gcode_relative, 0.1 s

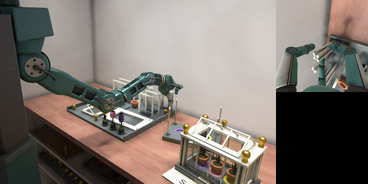R 704 -395 116, 60 -24 -76, -43 71 -56, 46, tips 0 -32 152, 27 15 152, -27 16 152. Base. Camera -523 -533 573, 91 25 -34, 27 -96 2

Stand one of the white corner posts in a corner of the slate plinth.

G91 G1 X0.7 Y0.1 Z-5.0 A0.0 B0.0 C0.0 S46.4
